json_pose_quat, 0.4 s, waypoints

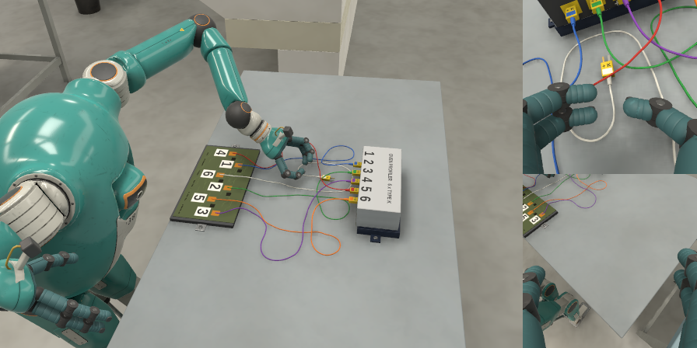R 187 -404 268, 63 43 -64, 54 -84 -3, 126, tips 0 -75 146, 12 74 147, -12 74 147. L 578 182 31, 75 -18 -64, -43 -87 -25, 22, tips 0 20 129, 12 -19 131, -12 -19 130. Base. Camera 508 -937 923, -4 78 -63, 100 1 -5
{"right": {"position": [0.187, -0.404, 0.268], "rotation": [0.133, -0.872, -0.248, -0.401], "gripper": 0.126, "thumb": [0.000, -0.075, 0.146], "index": [0.012, 0.074, 0.147], "middle": [-0.012, 0.074, 0.147]}, "left": {"position": [0.578, 0.182, 0.031], "rotation": [0.020, -0.869, 0.255, -0.424], "gripper": 0.022, "thumb": [0.000, 0.020, 0.129], "index": [0.012, -0.019, 0.131], "middle": [-0.012, -0.019, 0.130]}, "base": [0.000, 0.000, 0.000]}

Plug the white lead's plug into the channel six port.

{"left": {"position": [0.592, 0.164, 0.027], "rotation": [-0.024, -0.888, 0.165, -0.429]}}
